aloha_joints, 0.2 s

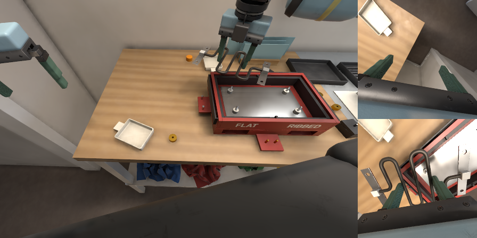R joints 135 46 -95 92 101 -96 -93, 548 -273 161, 1 0 -100, -66 -75 -1, 67. L joints 141 45 -97 97 106 -97 51, 519 250 192, 0 1 -100, 0 100 1, 110. Torso joints 381. Base. Head -14 55. Camera 194 -17 423, 56 -13 -82, -23 -97 0
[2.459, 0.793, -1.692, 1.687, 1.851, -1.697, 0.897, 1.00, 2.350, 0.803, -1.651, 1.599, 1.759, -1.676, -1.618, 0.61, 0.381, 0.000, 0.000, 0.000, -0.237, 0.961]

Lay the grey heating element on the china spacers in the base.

[2.461, 0.793, -1.691, 1.688, 1.851, -1.698, 0.898, 1.00, 2.345, 0.944, -1.643, 1.710, 1.745, -1.697, -1.786, 0.52, 0.381, 0.000, 0.000, 0.000, -0.237, 0.961]
